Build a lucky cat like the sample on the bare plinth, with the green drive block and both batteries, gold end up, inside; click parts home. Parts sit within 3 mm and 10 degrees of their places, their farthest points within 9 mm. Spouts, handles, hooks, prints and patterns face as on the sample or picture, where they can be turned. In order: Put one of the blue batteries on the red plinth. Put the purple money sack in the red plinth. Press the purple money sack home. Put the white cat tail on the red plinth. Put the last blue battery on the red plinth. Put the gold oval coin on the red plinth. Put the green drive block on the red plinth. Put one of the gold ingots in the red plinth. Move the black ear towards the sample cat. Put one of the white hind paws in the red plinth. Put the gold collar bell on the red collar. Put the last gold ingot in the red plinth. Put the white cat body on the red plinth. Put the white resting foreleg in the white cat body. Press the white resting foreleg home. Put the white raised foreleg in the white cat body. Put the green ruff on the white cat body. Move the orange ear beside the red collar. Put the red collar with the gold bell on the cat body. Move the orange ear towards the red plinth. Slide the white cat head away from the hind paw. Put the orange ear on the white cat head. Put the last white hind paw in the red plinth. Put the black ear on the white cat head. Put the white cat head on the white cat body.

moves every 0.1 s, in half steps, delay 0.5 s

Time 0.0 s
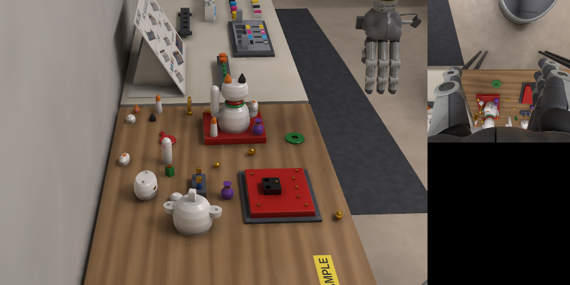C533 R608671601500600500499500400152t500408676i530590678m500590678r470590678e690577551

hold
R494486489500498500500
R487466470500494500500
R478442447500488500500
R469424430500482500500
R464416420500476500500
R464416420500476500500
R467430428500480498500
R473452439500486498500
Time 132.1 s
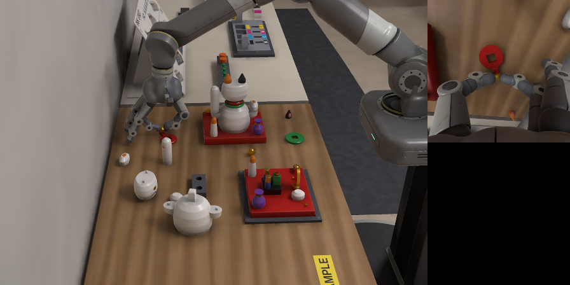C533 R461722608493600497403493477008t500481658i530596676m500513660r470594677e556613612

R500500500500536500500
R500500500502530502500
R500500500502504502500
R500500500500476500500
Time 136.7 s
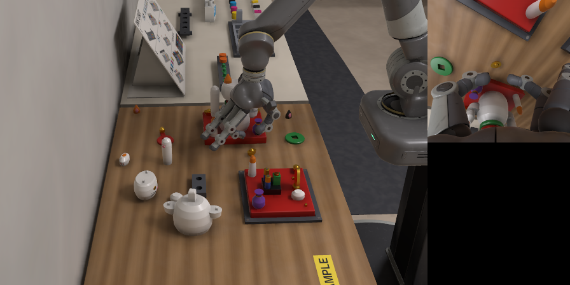C533 R525712582498600499410498456032t500471658i530625657m500527660r470624658e600578599

hold
hold
R500516500500498500500
R500532500
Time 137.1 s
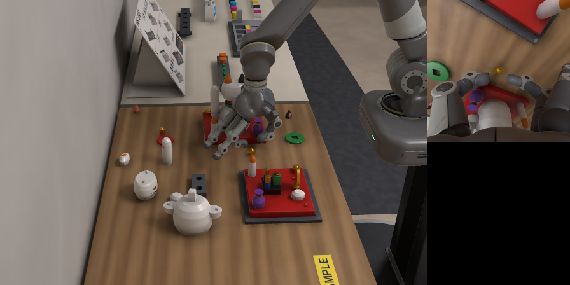C533 R526718582499600499410499456032t500471658i530625657m500527660r470625657e596580599

R500532500
R500520500
R502510500
hold
hold
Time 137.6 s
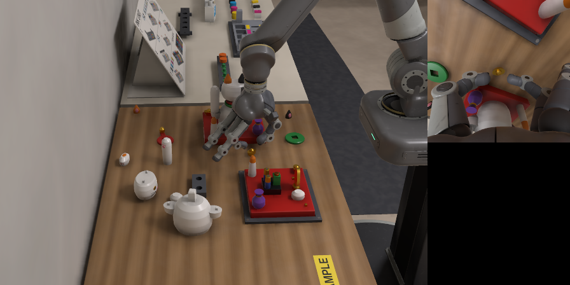C533 R526720582499600499411499455032t500472658i530625657m500527660r470625657e595580599

hold
Rt500508500m500492500
Rt500501500m500499500
Rt500502499i500498502m500496498r500498502
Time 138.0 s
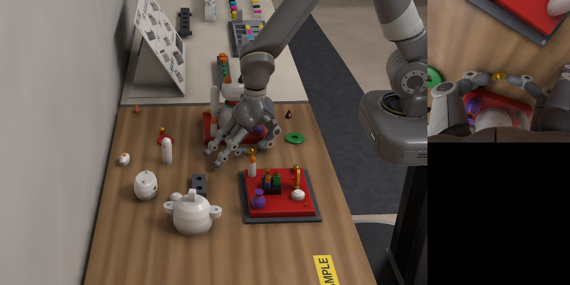C533 R526724582499600499411499455032t500471658i530625657m500527660r470625657e591582600

Rt500505500i500499500m500495500r500500499
Rt500509500m500495500
Rt500505500i500501499r500501499
Rt500498499i500503497m500499499r500503498
Rt500499498i500501499m500495497r500501499
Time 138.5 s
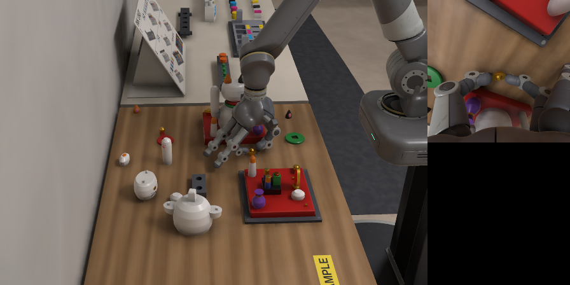C533 R526724582499600499411499455024t500475658i530625657m500523660r470625657e592582600

Rt500500498i500495504m500494497r500495504
Rt500503498i500493506r500492506
R500490500i500493505r500492506
R500474500i500495504r500492506
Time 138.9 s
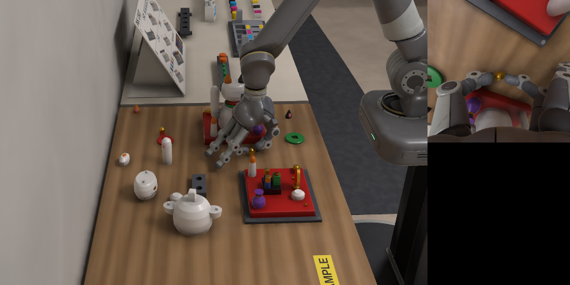C533 R526724582499600499411499455020t500478659i530621661m500521660r470621660e592582600

R501450496i500496503r500492505
R502428488i500494504r500492505
R506420473502500500500i500497502r500492505
R509426454r500492505
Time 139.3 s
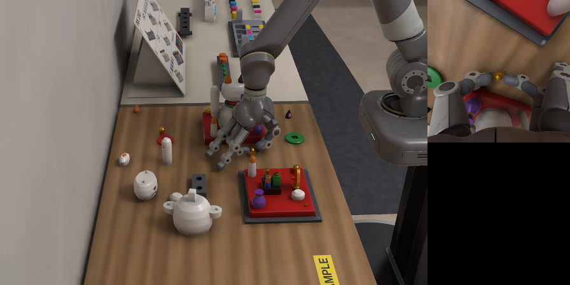C533 R527724582499600499411499455020t500476658i530614666m500519659r470617663e592582600

R512440433i500499500r500492505
R517458413i500499501r500493504
R519476398i500498501
R522492390i500496502r500497501
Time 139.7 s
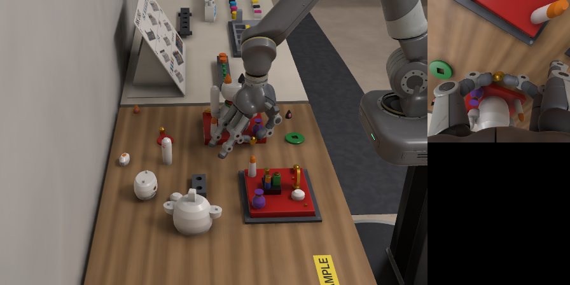C533 R527711580498600499410498455020t500476657i530608670m500519659r470608669e599579599

R522500388i500499501
R523506385i500498501r500498500
R521508386i500498501r500498501e464514477
R521508386i500502499
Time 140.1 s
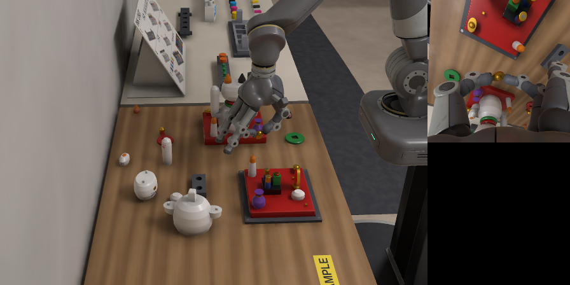C533 R530699564498600500411499455020t500476657i530607671m500519659r470599675e608576595

R523508385
R525510385
R524514387
R522522390
